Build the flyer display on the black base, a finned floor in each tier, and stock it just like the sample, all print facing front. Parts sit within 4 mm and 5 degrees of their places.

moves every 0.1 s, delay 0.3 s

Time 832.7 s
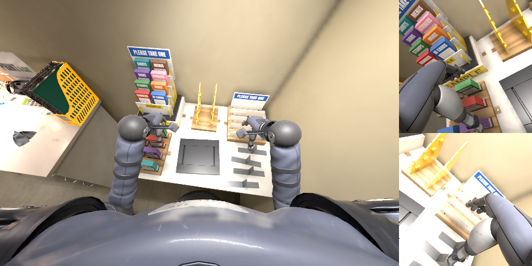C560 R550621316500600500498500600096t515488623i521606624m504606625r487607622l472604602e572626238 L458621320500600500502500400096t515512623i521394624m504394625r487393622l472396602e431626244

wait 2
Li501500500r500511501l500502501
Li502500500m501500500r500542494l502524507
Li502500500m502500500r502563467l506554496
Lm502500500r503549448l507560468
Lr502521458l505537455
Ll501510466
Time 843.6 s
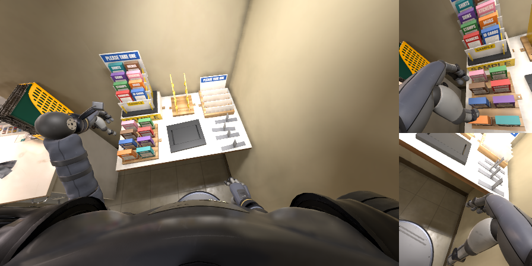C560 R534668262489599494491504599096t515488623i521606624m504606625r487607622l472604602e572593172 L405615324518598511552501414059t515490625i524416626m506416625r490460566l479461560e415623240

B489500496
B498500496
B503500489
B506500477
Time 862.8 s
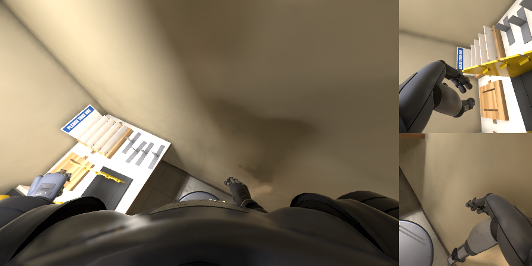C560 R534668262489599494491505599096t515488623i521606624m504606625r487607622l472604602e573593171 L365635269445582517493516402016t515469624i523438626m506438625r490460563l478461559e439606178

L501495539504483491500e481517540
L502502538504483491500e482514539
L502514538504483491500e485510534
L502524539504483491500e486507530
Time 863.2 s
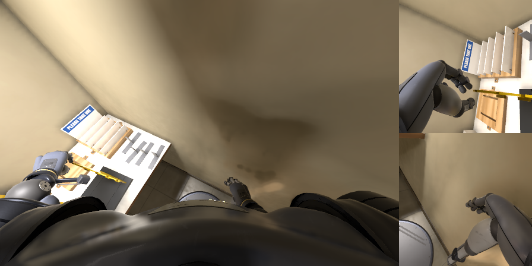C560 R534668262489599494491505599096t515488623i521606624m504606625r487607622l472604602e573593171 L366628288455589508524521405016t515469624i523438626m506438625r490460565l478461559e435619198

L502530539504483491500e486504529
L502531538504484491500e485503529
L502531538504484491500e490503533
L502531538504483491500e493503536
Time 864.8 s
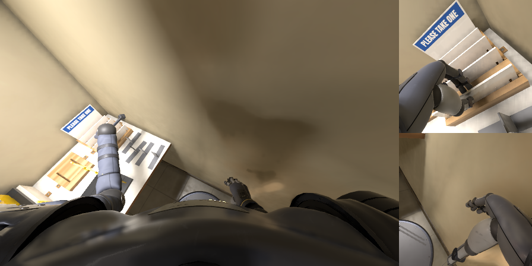C560 R534668262489599494491505599096t515488623i521606624m504606625r487607622l472604602e573593171 L370673340493600503590507456012t515466624i523440625m506440625r490460566l478461559e423624251

Li500502501m500503501
L499500500i500504500m500505500
L499501501499499499500i500505500m500506500
L499500501i500506500m500506500
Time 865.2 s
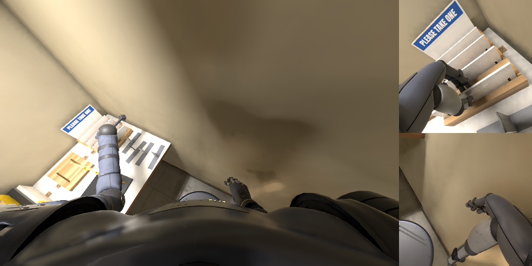C560 R534668262489599494491505599096t515488623i521606624m504606625r487607622l472604602e573593171 L370673340493600503590508456010t515465624i524441625m506441626r490460566l479461559e423624251

L499499500500500499500i500505500
Lt500496499i499502499m500502498
Lt501489497i499504498m499504497r500499498l500500498
Lt501483495i498506497m499507496r500500497
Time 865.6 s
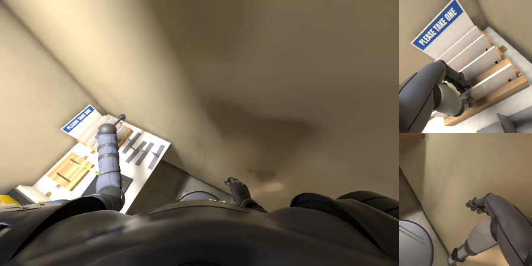C560 R534668262489599494491505599096t515488623i521606624m504606625r487607622l472604602e573593171 L370673340494600503590506457004t515467624i524447626m506448626r490460566l479461559e423623252

L501498500t502484495i498507497m499508496r500500497l500500497
L501489500r500500497
L500479500r500500497l501499498
L500472497t501486495r500500497l501499498
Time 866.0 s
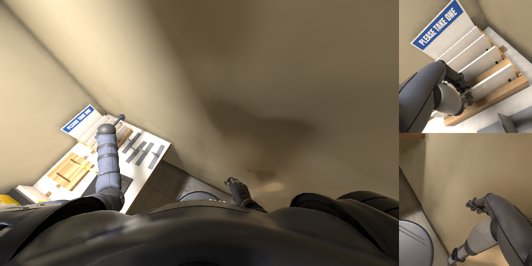C560 R534668262489599494491505599096t515488623i521606624m504606625r487607622l472604602e573593171 L370673340495600503590506457000t515463623i523449625m506449625r490460564l479460558e422623252

L500467493r500500497l500499498
L500460486
L500453481500499500500r500499497l500500498
L500451478
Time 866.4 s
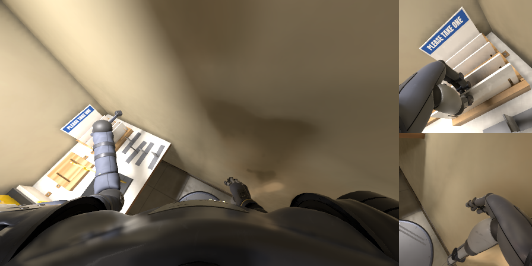C560 R534668262489599494491505599096t515488623i521606624m504606625r487607622l472604602e573593171 L370664339495600503590506457000t515463624i523449625m506449625r490460560l479460555e422623251

L500450477l500499498e490498492
L501451477499499500500e488497495
L500451477r499499499l500499499
L500450478
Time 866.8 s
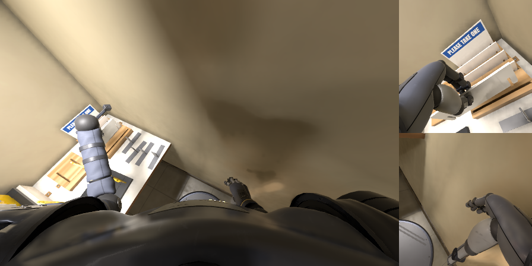C560 R534668262489599494491505599096t515488623i521606624m504606625r487607622l472604602e573593171 L370644331494600503590506457000t515463624i523449625m506449625r490459557l479459552e421624247

L500451477
L500460470500499500500r500498499
L500472461
L501487453499499500500
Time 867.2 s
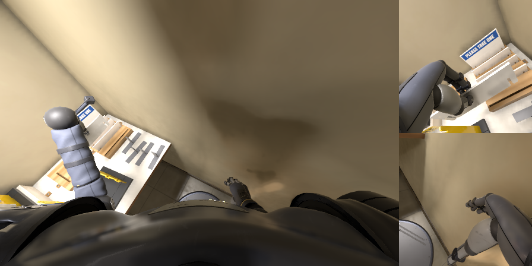C560 R534668262489599494491505599096t515488623i521606624m504606625r487607622l472604602e573593171 L370623321494600503591507458000t515463624i523449625m506449625r490458556l478458551e416622246

L501500448499498500500
L501511447e517506452
L500516448500498500500e521503445
L500518449e517494434
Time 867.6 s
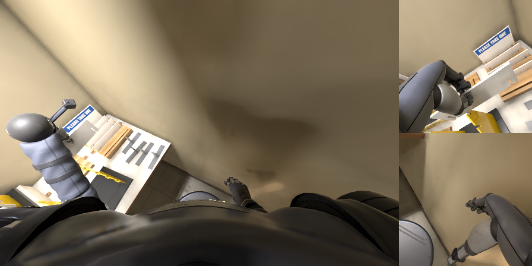C560 R534668262489599494491505599096t515488623i521606624m504606625r487607622l472604602e573593171 L370613304494600503591507459000t515463624i523449625m506449625r490457555l478458551e414622241

L502520451500498500500e512483423
L507526456e514473421
L514532464499499500500e518467427
L522537473e519465438
